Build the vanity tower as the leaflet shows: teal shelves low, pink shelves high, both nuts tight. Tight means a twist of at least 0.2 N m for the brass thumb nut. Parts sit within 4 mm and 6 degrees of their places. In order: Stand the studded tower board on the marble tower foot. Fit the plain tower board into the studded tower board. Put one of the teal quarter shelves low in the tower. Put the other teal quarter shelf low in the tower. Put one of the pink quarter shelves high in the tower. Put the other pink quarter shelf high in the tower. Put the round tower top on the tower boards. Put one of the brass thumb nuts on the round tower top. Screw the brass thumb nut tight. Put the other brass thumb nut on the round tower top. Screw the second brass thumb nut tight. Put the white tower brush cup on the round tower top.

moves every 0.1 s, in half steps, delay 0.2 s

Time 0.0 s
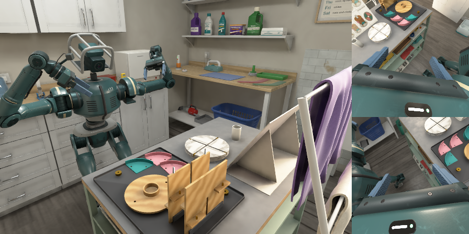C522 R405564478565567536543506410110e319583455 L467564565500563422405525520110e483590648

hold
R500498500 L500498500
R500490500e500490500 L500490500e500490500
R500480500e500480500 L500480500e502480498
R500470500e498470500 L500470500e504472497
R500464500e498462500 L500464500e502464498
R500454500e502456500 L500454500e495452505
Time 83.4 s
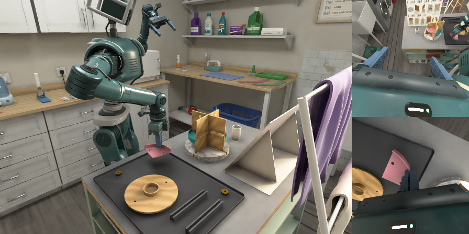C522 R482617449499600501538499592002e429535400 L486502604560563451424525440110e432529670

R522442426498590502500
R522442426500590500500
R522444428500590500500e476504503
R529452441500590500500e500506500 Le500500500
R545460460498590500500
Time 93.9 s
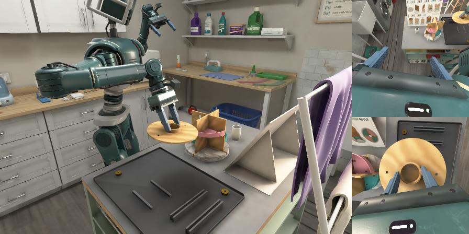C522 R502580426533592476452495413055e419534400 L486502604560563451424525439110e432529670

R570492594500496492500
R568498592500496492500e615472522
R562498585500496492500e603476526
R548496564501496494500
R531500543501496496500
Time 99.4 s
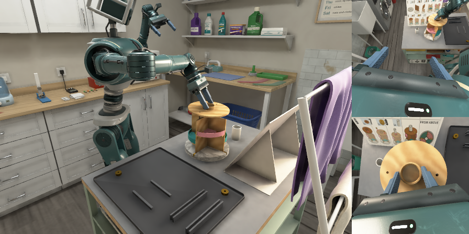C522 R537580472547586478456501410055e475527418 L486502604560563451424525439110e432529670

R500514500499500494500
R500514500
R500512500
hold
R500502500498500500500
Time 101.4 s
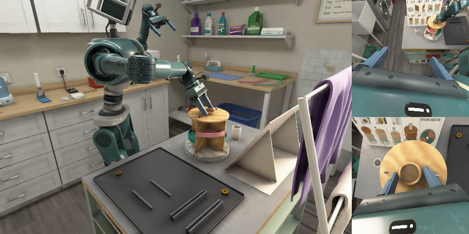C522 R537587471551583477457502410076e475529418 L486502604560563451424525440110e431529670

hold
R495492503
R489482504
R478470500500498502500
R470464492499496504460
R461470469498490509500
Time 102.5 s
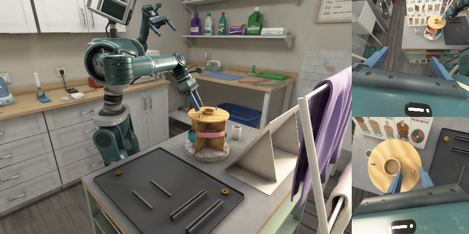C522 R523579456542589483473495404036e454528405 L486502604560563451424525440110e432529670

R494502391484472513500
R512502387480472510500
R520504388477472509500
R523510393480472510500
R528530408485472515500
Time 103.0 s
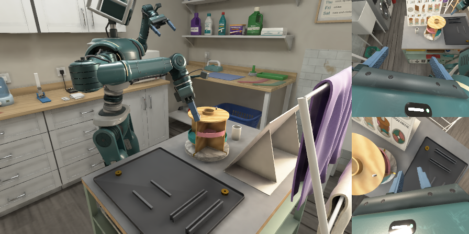C522 R522580427536591480499479402036e437531401 L486502604560563451424525440110e431529670

R534552426492472520500e528496507
R539574443499470523500e549496510
R544588454503468526500e567498517
R543596461506468529500e581504524
R543594463508470527500
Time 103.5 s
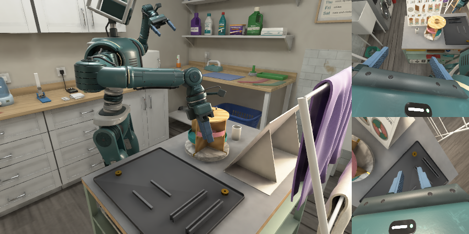C522 R531595408523596484529477407036e445531402 L486502604560563451424525439110e433529670

R542590465509470525500
R540586465511472522500
R535580470510474520500
R528576478507480515500
R518562488504486509500
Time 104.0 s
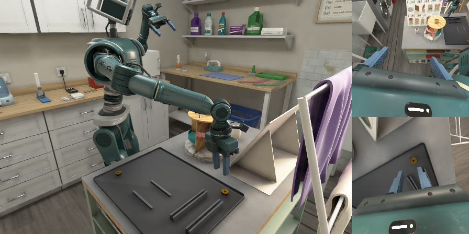C522 R541618398504600497555495417036e469539413 L486502604560563451424525439110e432529670

R509542496503492504500
R504524499
hold
hold
hold
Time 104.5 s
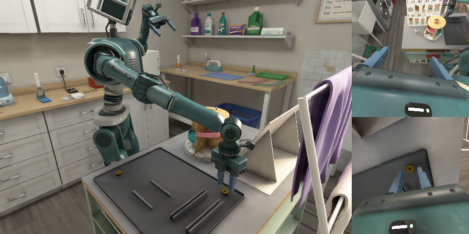C522 R543628396499600499561500421036e478547422 L486502604560563451424525440110e432529670

R500502500
R500506500
R498514502500500502500
R498524502
R496532503
R498530500
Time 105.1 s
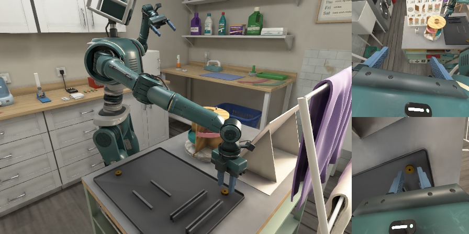C522 R543629396499600500561500421036e479549423 L486502604560563451424525440110e432529670

R498522500
R500512500
hold
hold
R500498500498500500464
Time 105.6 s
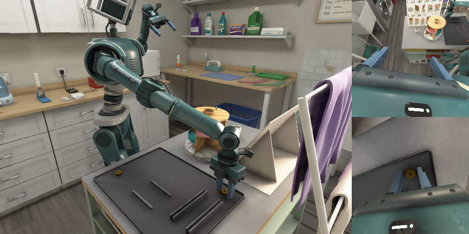C522 R543635397499600500561500421036e480552426 L486502604560563451424525440110e432529670

hold
hold
hold
hold
hold
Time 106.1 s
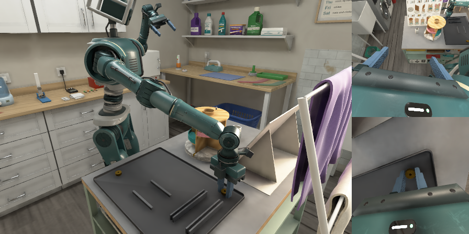C522 R543635397498600499561500421024e480551425 L486502604560563451424525440110e432529670

R500492500
R500478500500498500500
R496456501499490496500
R489436506496480493500
R478424513492464491500
R473422518488452490500
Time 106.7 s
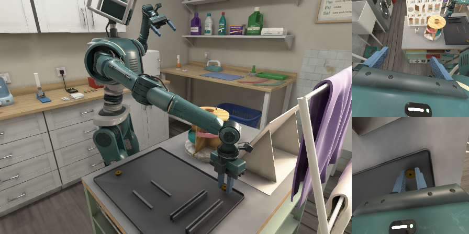C522 R542627397501600497567497426024e474544418 L486502604560563451424525440110e432529670

R468418523485442489500
R464410526481434488500
R462404526475430489500
R460402526471428490500
R461402528470428492500
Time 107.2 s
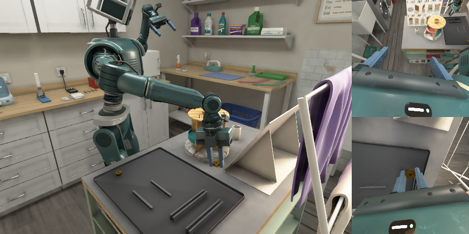C522 R534604402517598486594480472024e451533404 L486502604560563451424525440110e432529670

R461404530468430494500
R463418540469432498500
R466436556470430504500
R470460575473430510500
R473480595478430513500
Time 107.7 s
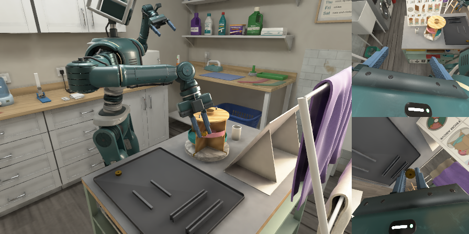C522 R524581412534591476589477539024e434532401 L486502604560563451424525440110e432529670

R478496604483432518500
R488502602488434523500e545482509
R501504596494438530500e568474515 Le500500500
R516502587499442535500
R525502581502446538500
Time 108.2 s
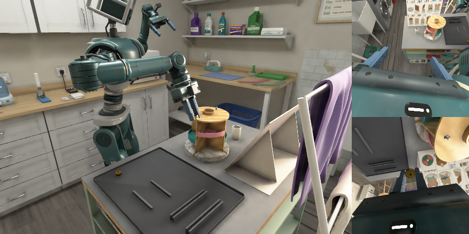C522 R520579438530594484552498586024e442528402 L486502604560563451424525439110e433529670

R529502580506446540500
R527506572509452535500
R522510559510460527500
R514512538508472517500
R506514519504486509500
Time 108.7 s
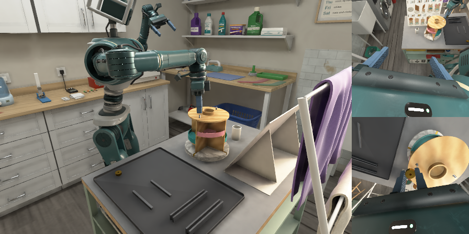C522 R526580457503600497508502600024e465524411 L486502604560563451424525439110e432529670

R503510505
hold
R500500500
hold
hold
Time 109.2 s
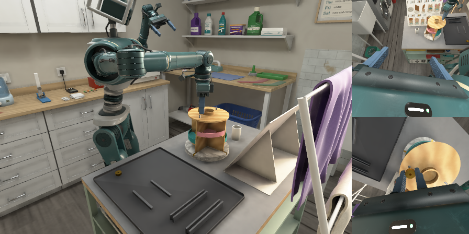C522 R527582460499600499502501600024e468524413 L486502604560563451424525440110e432529670

R500502498
R498504498
R494506499502500500500
R492506500
R494506499
hold
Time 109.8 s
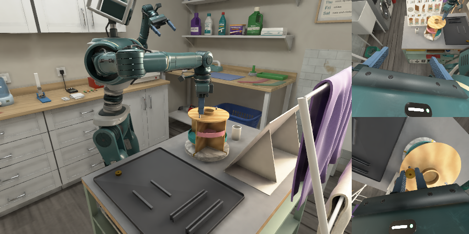C522 R526583459499600500502500600024e467525413 L486502604560563451424525440110e432529670

R500504500500492500500
R500504500500478500500
R500506500500470500500
R500508500500468500500
R500508500500468500500
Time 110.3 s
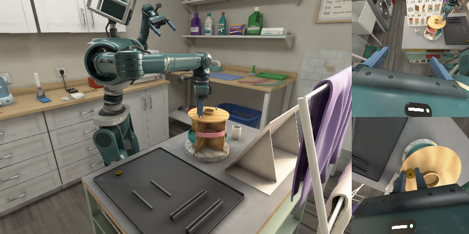C522 R526584459499600500492500600024e467525412 L486502604560563451424525440110e432529670

R500506500500468498500e498498498
R500504500500476498500
hold
hold
R500500500500502500500
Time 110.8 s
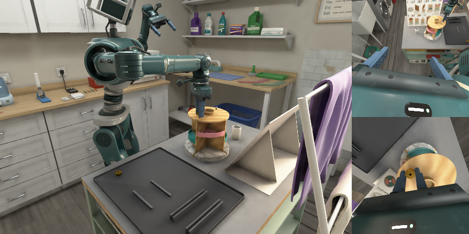C522 R526586459500600500467500595024e467526412 L486502604560563451424525439110e432529670

R500504500500516500500
R500508500500536502500
R500506500502568502500
R500502500502596500500e498496498
R500502500500612500500 Le496498501
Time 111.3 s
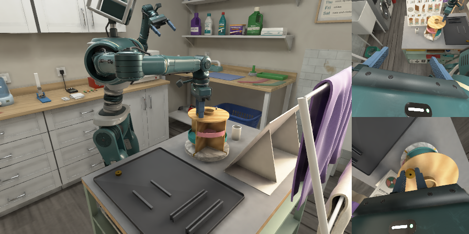C522 R526587459499600500485500599024e467526412 L486502604560563451424525440110e432529670

R500502500500614502500
R500502500500614502500
R500502500500616500500e500496500
R500502500500616500500
R500502500500616500500
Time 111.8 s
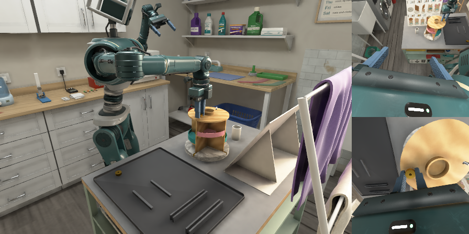C522 R526587459499600500575501566024e467526412 L486502604560563451424525440110e432529670

R500502500500614500500e500498500
R500502500502614500500
R500502500502616502500
R500500500500614502500e500492502
R500500500500614502500
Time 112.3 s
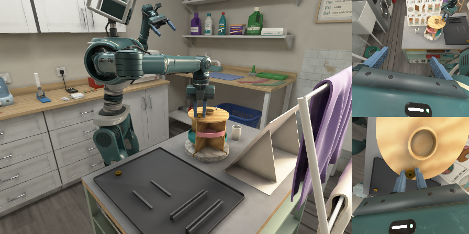C522 R525587459500600500595500468024e467525412 L486502604560563451424525439110e433529670

R500500500500616500500
R500500500500616500500
R502500500500616502500
R502500500500614502500e502496502
R500500500500614500500
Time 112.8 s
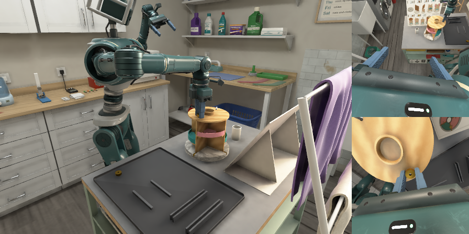C522 R526587459500600500520500402024e467525412 L486502604560563451424525440110e431528670

R500500502500614500500
R500500500500614502500e500496500
R500500500502616502500
R500500500500616500500
R500500500500614500500e500494502
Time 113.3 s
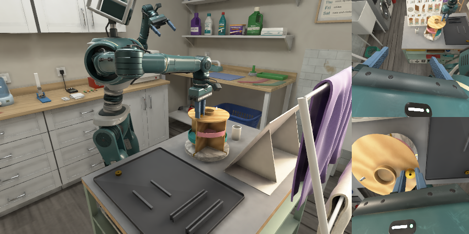C522 R526587459499600500425500433024e467523413 L486502604560563451424525439110e433529670

R500500500500612500500
R500500500500592500500
R500500500500568500514
R500500500500536500511
R500500500500514500500
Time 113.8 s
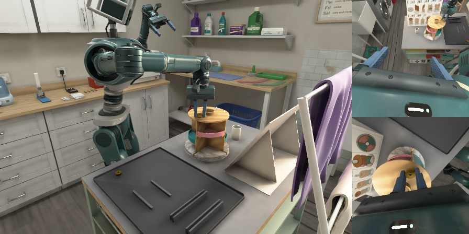C522 R526587459500600500402500520024e467523413 L486502604560563451424525440110e432529670

hold
R500500500500494500500
R500500500500470500500
R500500500500444500500
R500500500500416500500e500498500
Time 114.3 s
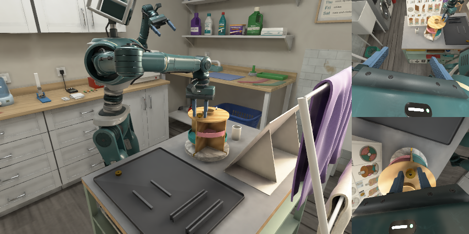C522 R526587459500600500404500527035e467523413 L486502604560563451424525440110e432529670

R500500500500398500500
R500500500500390500500
R500502500500388500500
R500500500500388498500e500500500
R500500500500388498500
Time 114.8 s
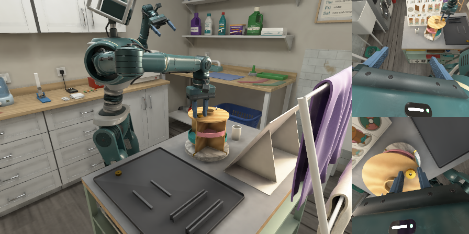C522 R526587459499600500415499447035e467524413 L486502604560563451424525439110e432529670

R500500500500388498500
R500500500500388500500
R500500500500388500500e500500500
R500500500500388500500
R500500500500388500500
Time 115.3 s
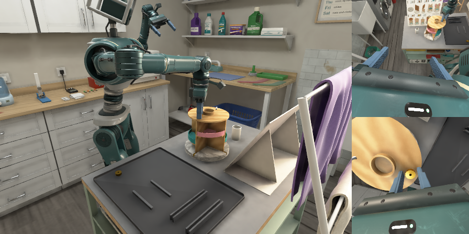C522 R526587459499600500500500400035e467524413 L486502604560563451424525440110e432529670

R500500500500390500500
R500500500500388498500e498500498
R500500500500388498500
R500500500500388500500
R500500498500388500500e500502500
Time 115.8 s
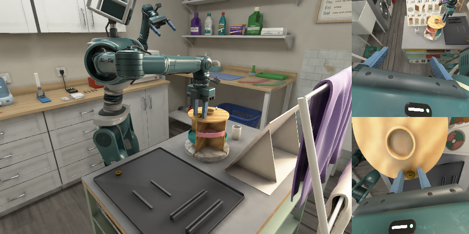C522 R526587459500600500585500448035e467525412 L486502604560563451424525440110e432529670

R500500500500388500500
R500500500500388500500
R500500500500388500500e500500500
R500500500500388498500
R500500500500388498500
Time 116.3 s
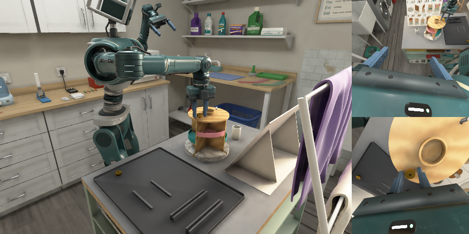C522 R526587459499600500589501545035e467525412 L486502604560563451424525440110e432529670

R500500500500390500500
R500500500500390500500e498498498
R500500500500390500500
R500500500500404500500
R500500500500426500500
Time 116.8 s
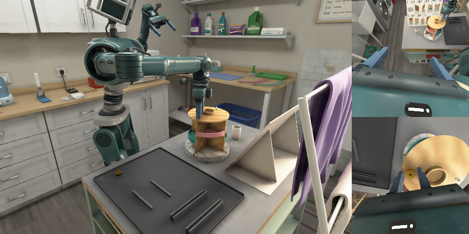C522 R526587459500600501509500600035e467526412 L486502604560563451424525440110e432529670

R502500500500458498500
R500500500500484498500
hold
R500500500500500500465
hold
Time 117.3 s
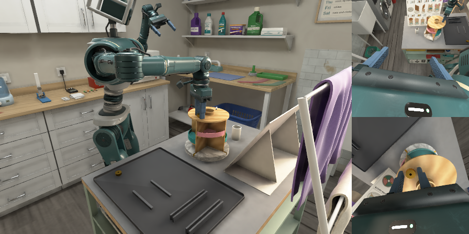C522 R526587459500600500464500593035e467526412 L486502604560563451424525440110e432529670

R500500500
hold
hold
hold
hold
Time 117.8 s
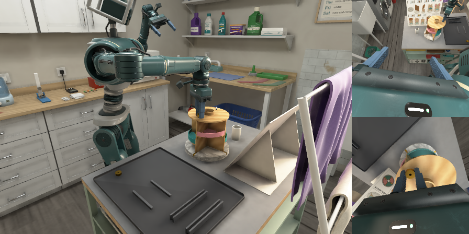C522 R526587459500600500465500593023e467526412 L486502604560563451424525440110e432529670

hold
R500500500500530502500
R500500500500560502500e500496500
R500500500500588502500
R500500500500604502500
R500500500500612502500e500496500
R498500500500614500500
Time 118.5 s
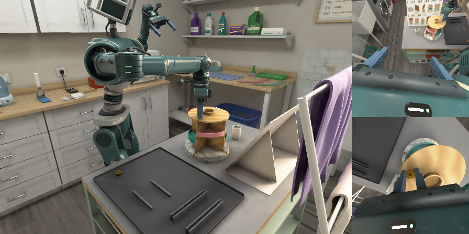C522 R526587459500600500522500598023e467526412 L486502604560563451424525439110e432529670

R498500500500614500500
R500500500502614502500e500494502
R500500500502614502500
R500500500502616500500
R500500500500616500500
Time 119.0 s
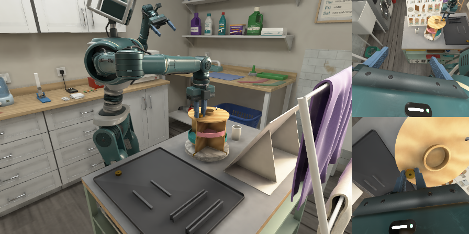C522 R526587459499600500595501531023e467525413 L486502604560563451424525440110e431528670

R500500500500614500500
R500500500500614500500e500494500
R500500500500614500500
R500498500500614500500
R500498500502616500500
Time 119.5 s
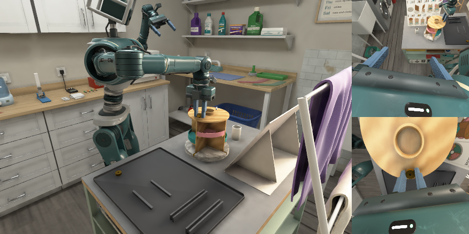C522 R526588459499600500575500433023e467524413 L486502604560563451424525439110e433529670

R500498500502616500500e498492500
R500498500500614500500
R500498502500614502500
R500498502502614502500
R500498500502616500500
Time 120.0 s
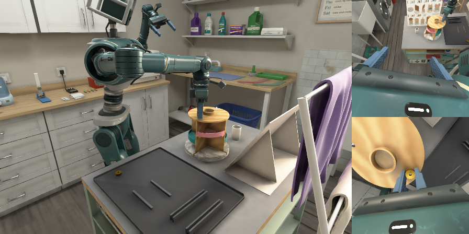C522 R526588459499600500480500402023e467524413 L486502604560563451424525440110e432529670

R500498500500614500500
R500498500500614500500e500490502
R500498500500616500500
R500498500500616500500
R500498500502612500500
